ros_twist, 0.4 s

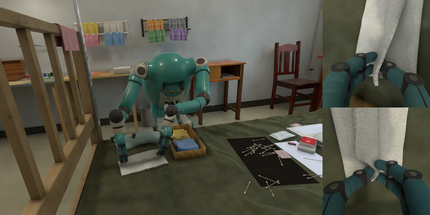R 607 -412 48, 20 2 -98, 97 11 20, 0, tips 0 -12 146, 12 5 147, -12 4 146. L 597 -216 47, 30 -42 -86, -95 -23 -22, 0, tips 0 7 147, 12 -6 148, -12 -7 148. Base. Camera 1448 -365 597, -93 19 -32, 22 97 -6

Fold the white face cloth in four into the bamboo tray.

right_twist: {linear: {x: 0.051, y: 0.014, z: -0.034}, angular: {x: -0.02, y: 0.28, z: 0.00}}
right_gripper: {position: 0.000}
right_thumb: {thumb_x: 0.000, thumb_y: 0.000, thumb_z: 0.000}
right_index: {index_x: 0.000, index_y: 0.000, index_z: 0.000}
right_middle: {middle_x: 0.000, middle_y: 0.000, middle_z: 0.000}
left_twist: {linear: {x: 0.056, y: 0.013, z: -0.039}, angular: {x: -0.03, y: 0.14, z: -0.07}}
left_gripper: {position: 0.000}
left_thumb: {thumb_x: 0.000, thumb_y: 0.000, thumb_z: 0.000}
left_index: {index_x: 0.000, index_y: 0.000, index_z: 0.000}
left_middle: {middle_x: 0.000, middle_y: 0.000, middle_z: 0.000}
cmd_vel: {linear: {x: 0.000, y: 0.000}, angular: {z: 0.000}}
